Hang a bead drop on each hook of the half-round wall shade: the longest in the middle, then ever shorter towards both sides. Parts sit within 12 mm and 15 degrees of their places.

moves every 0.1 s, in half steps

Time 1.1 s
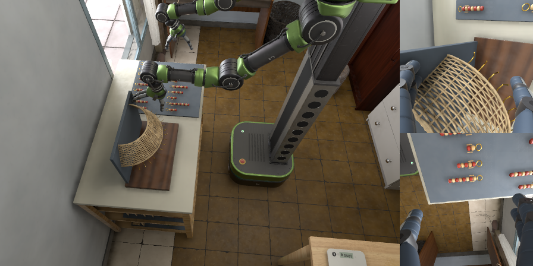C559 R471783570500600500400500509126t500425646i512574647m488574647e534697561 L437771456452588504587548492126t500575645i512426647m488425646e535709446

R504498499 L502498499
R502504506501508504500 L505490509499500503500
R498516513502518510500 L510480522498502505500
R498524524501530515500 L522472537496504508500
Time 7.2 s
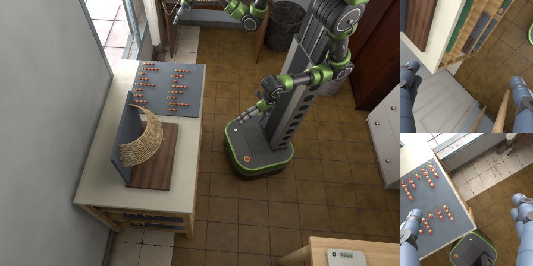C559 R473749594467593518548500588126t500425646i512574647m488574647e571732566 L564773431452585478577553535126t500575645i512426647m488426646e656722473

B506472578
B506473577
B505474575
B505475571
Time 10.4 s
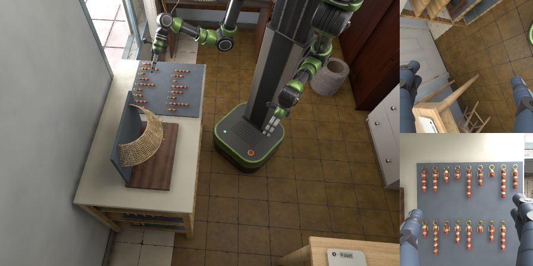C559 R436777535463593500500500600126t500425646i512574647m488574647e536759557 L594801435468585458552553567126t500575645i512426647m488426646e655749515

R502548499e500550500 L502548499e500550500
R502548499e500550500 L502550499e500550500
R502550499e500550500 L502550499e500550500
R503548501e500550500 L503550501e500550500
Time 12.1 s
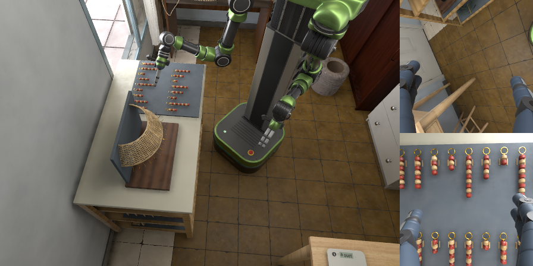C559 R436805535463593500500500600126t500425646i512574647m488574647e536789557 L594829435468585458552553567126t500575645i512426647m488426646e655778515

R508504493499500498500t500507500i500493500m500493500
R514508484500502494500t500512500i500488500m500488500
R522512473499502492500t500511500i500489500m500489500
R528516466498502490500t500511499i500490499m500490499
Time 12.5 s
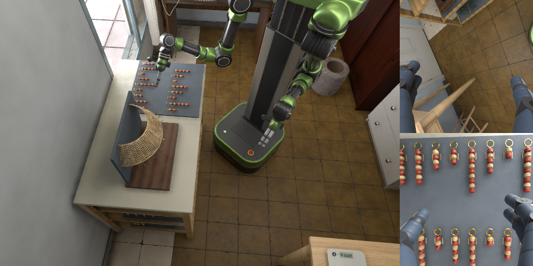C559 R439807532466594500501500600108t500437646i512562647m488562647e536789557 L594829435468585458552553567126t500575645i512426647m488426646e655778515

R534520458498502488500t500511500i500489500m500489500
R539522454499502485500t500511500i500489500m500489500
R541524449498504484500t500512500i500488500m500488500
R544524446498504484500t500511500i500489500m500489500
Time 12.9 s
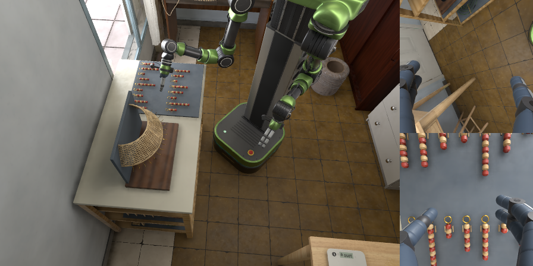C559 R446811523475597500503501600082t500450646i512549647m488549647e539789556 L594829435468585458552553567126t500575645i512426647m488426646e655778515

R545524443498504484500t500511500i500489500m500489500
R547526443498502484500t500511500i500488500m500488500
R547526443498504482500t500512500i500488500m500488500
R548526444498504482500t500512500i500488500m500488500
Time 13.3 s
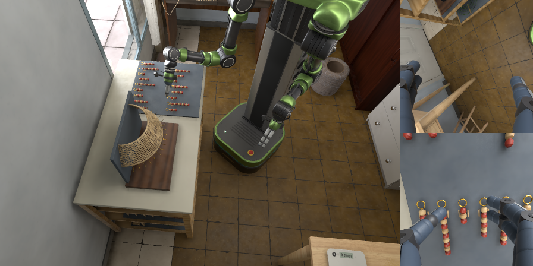C559 R455816513486599500506501600055t500463646i512535647m488535647e541789555 L594829435468585458552553567126t500575645i512426647m488426646e655778515

R545524448498504484500t500512500i500488500m500488500
R544522450499502485500t500513500i500488500m500488500
R539520454499502485500t500509500
R534518460500502487500t500509497i500493498m500493498
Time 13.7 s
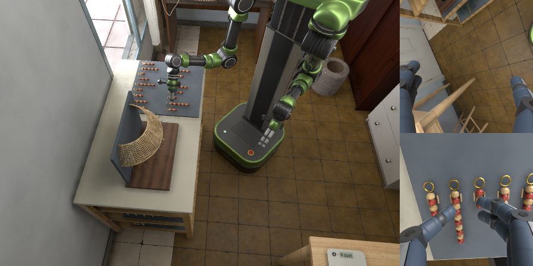C559 R462820504495600500508500600029t500477646i512523647m488523647e542789555 L594829435468585458552553567126t500575645i512426647m488426646e655778515

R528514466498502490500t500504500i500497500m500497500
R523510475499502492500t500507498i500495499m500495499
R516506486t500516494i500487496m500487496
Rt500502500i500498500m500498500
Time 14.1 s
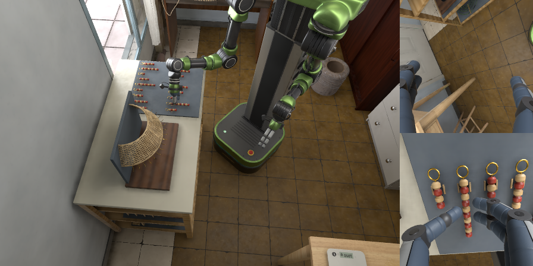C559 R466822499500600500509500600009t500488642i512515644m488515644e542789554 L594829435468585458552553567126t500575645i512426647m488426646e655778515

Rt500509497i500492498m500492498
Rt500491504i500505503m500505503
Ri500504502m500504502
R500502500
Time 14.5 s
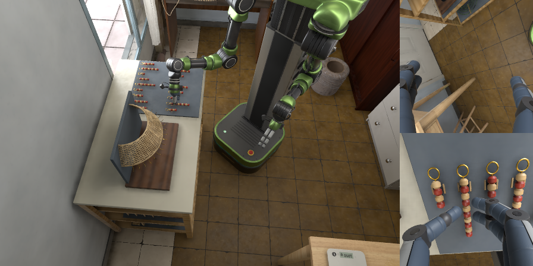C559 R466822499500600500509500600017t500483645i512517647m488517647e542789554 L594829435468585458552553567126t500575645i512426647m488426646e655778515

R498512501498500501500
R497522499i500501500m500501500
R498526501
R500526500
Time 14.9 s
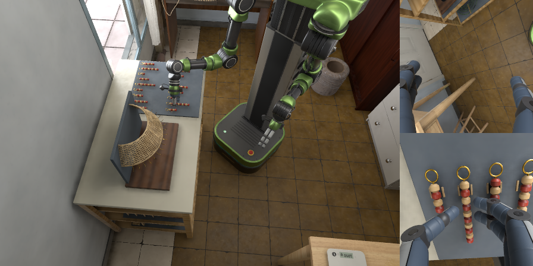C559 R466826499500600499509501600021t500481646i512518647m488518647e543789554 L594829435468585458552553567126t500575645i512426647m488426646e655778515

R500520500
R502514499
R503508501
hold
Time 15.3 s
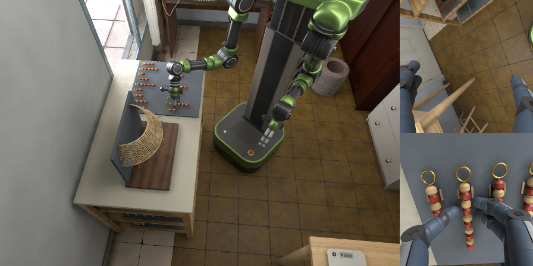C559 R466828499500600499509501600021t500481646i512518647m488518647e543789555 L594829435468585458552553567126t500575645i512426647m488426646e655778515

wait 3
R500502500
hold
hold
Rt500504500i500496500m500496500
Rt500505500i500495500m500495500
hold
Rt500502499i500499499m500498499
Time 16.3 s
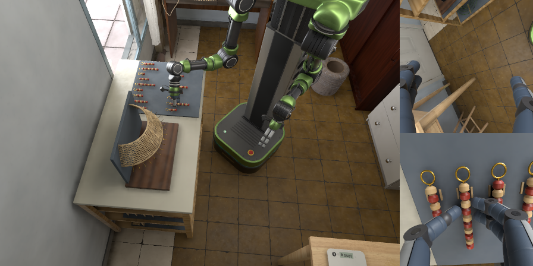C559 R466828499500600499509501600014t500485646i512515647m488517647e543789555 L594829435468585458552553567126t500575645i512426647m488426646e655778515

Rt500505498i500497498m500494498
Rt500505498i500496499
Rm500494499
R501492496
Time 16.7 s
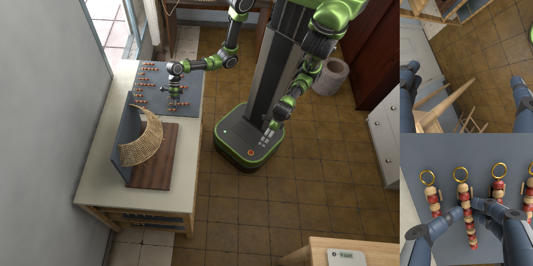C559 R466829499500600500509500600011t500487644i512514646m488516646e543789555 L594829435468585458552553567126t500575645i512426647m488426646e655778515

R497486492
R475486490
R454494489m500497499
R459508493
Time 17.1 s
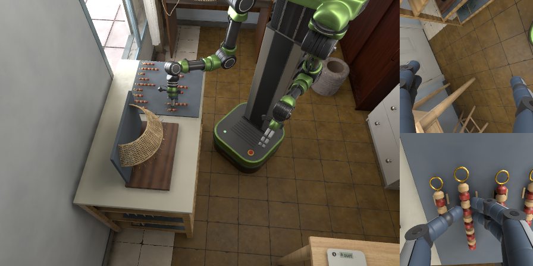C559 R462827498500600499509501600010t500487645i512513646m488514646e539789553 L594829435468585458552553567126t500575645i512426647m488426646e655778515

R480516497
R496508501
R501492502
R501472502
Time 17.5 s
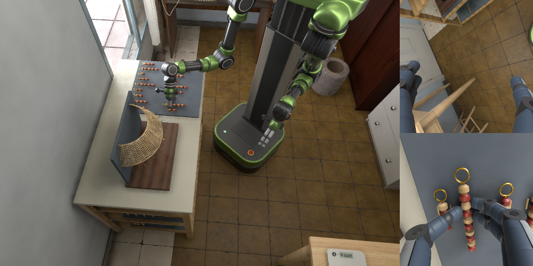C559 R459828497500600499509501600010t500487645i512514646m488514646e537789552 L594829435468585458552553567126t500575645i512426647m488426646e655778515

R500456500i500496498
R503462501
R503480501
hold
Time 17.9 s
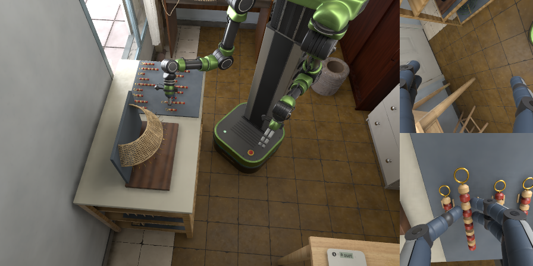C559 R459822497500600499509501600010t500487645i512513646m488514646e536788551 L594829435468585458552553567126t500575645i512426647m488426646e655778515

hold
hold
R502490495492498507500
R502482487486496516500t500503499i500497499
R503472480479496525500t500502499
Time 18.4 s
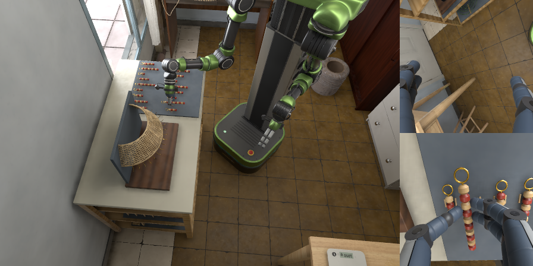C559 R459821496496600495507505600010t500487645i512513646m488514646e538789552 L594829435468585458552553567126t500575645i512426647m488426646e655778515

R505468473475496530500m500498499
R507464468472494534500t500502500
R509466465472494534500i500498500m500498500
R507468461472494535500
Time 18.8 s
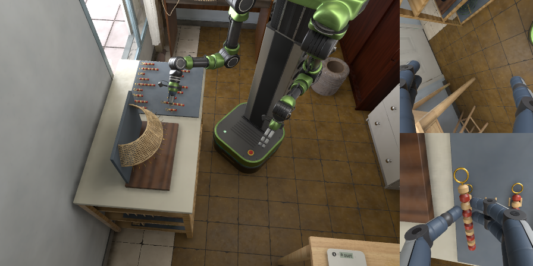C559 R459815490477595479502522598011t500486645i512513646m488514646e546790556 L594829435468585458552553567126t500575645i512426647m488426646e655778515

R508474457472494535500m500499500
R511478454473494537500i500497499m500498499
R512480451473494537500
R515484448474494539500
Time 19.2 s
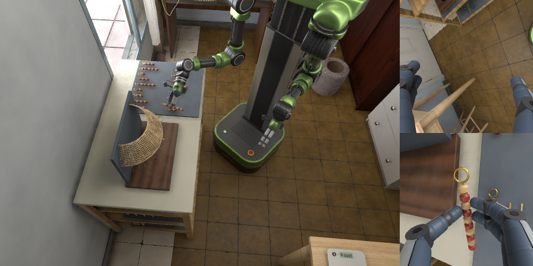C559 R461810481458583462491537592011t500486645i512513646m488514647e555789561 L594829435468585458552553567126t500575645i512426647m488426646e655778515

R516484443476494539500
R517484441478496540500
R516484439481498541500
R519486436483500542500
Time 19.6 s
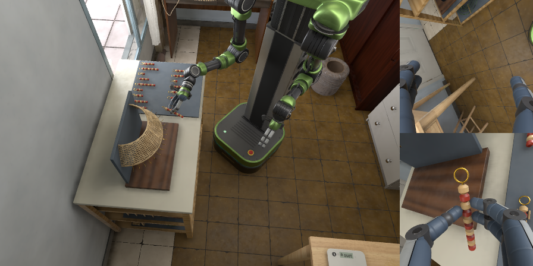C559 R463807470441564451478546586011t500486645i512513646m488514646e560789565 L594829435468585458552553567126t500575645i512426647m488426646e655778515

R521486433486500543500
R521486429488504545500
R522488426493508545500
R525488423499512545500
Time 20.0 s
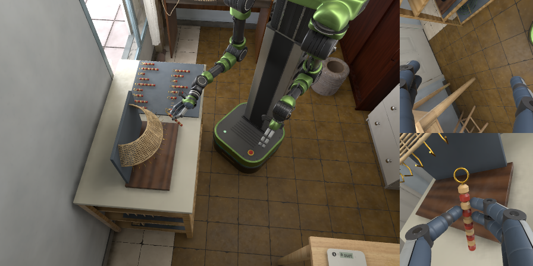C559 R466804457425541448467545583011t500486645i512513646m488514646e557789567 L594829435468585458552553567126t500575645i512426647m488426646e655778515

R528490418503516544500
R528490413506520540500
R530492411507524536500
R526494408509530531500
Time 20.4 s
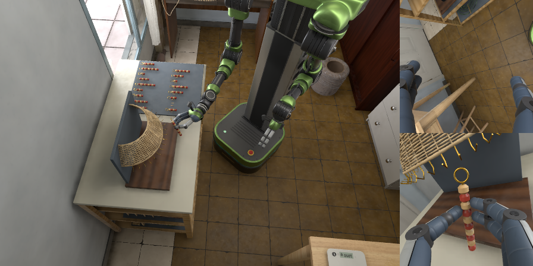C559 R471803442411521459468534588011t500486645i512513646m488514646e550790558 L594829435468585458552553567126t500575645i512426647m488426646e655778515

R524496406513534525500t500503499m500498500
R520494408518536519500
R515490412519538512500
R511486419522538507500
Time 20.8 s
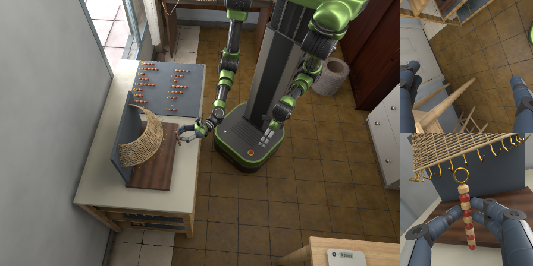C559 R474801425402511482484521596011t500486645i512513646m488515647e545787536 L594829435468585458552553567126t500575645i512426647m488426646e655778515

R508484429525538504500
R505484443523534500500
R502484459521528499500
R503488478512518498500
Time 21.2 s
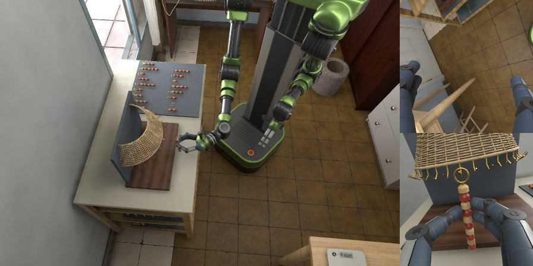C559 R475799414401510505506507600011t500486645i512513646m488514647e544778513 L594829435468585458552553567126t500575645i512426647m488426646e655778515

R501492491506508498500
hold
hold
hold
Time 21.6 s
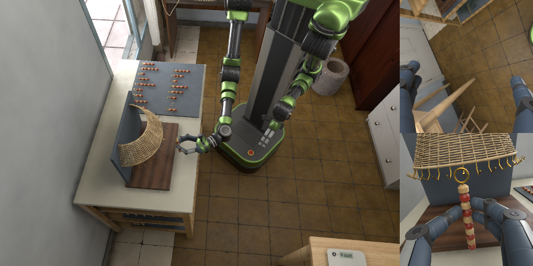C559 R475798413401510509509504599011t500486645i512513646m488514647e544776509 L594829435468585458552553567126t500575645i512426647m488426646e655778516

hold
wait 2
R499498504
hold
hold
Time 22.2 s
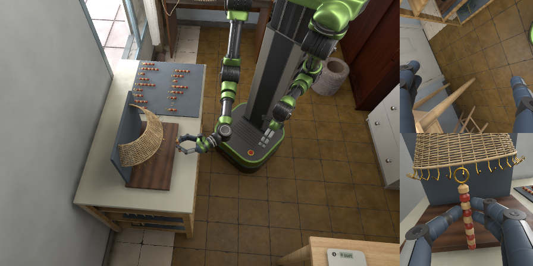C559 R475798413401511509509504599011t500486645i512513646m488514647e544776510 L594829435468585458552553567126t500575645i512426647m488426646e655778515

hold
R489500504
R476502504
R468502505
R468502505498500501500
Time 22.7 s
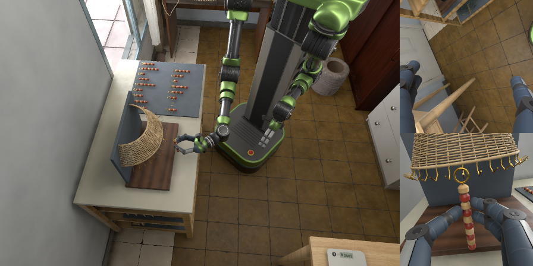C559 R472799413401511509509504599011t500486645i512513646m488514647e542776509 L594829435468585458552553567126t500575645i512426647m488426646e655778515

R469502507
R468502505
R470504506
R474508505
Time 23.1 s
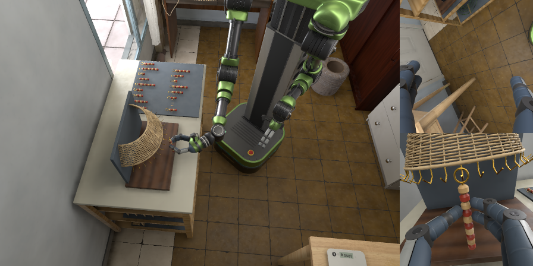C559 R466799414401510509509505599011t500486645i512513646m488514647e540775509 L594829435468585458552553567126t500575645i512426647m488426646e655778515

R478510504500498500500
R480512503
R484514504
R491512503
